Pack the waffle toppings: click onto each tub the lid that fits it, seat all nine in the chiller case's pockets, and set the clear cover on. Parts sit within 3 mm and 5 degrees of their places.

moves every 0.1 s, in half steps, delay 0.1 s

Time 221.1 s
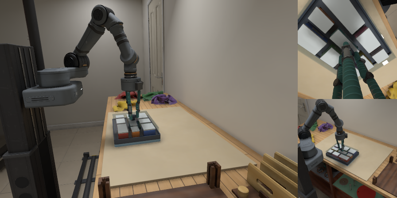C514 R478577475499600500403499477033e448453486

hold
R500500500500500498521
hold
hold
hold
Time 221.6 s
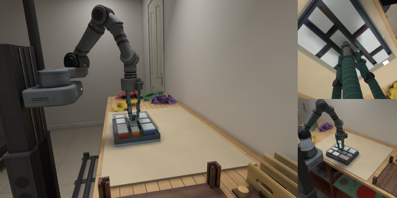C514 R478577475500600500403499477041e448453486

hold
hold
hold
hold
R500488500500500500504
R500472500500500500513
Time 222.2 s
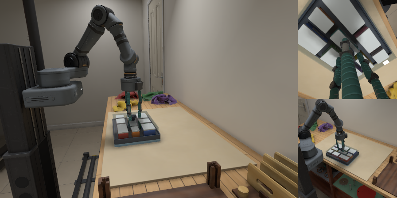C514 R478576475500600500403500477055e447453486

R500454500
R500440500500500502517
R500428500
R500424500500500500515
R500426500
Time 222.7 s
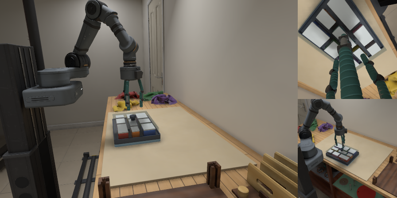C514 R478559475500600500403500477081e438444489

R500432500500500502509
R500448500
R500466500
R500484500
hold
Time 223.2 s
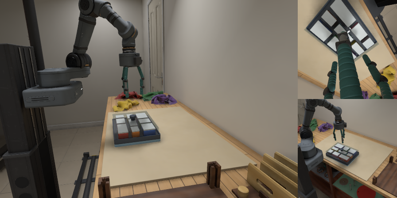C514 R478547475499600500403499477090e432440492

hold
hold
hold
hold
hold
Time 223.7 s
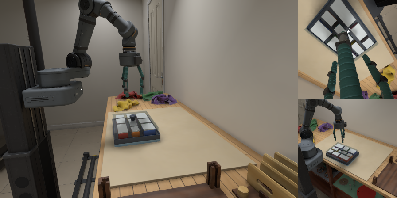C514 R478547475499600500403499477090e432440492

hold
hold
hold
hold
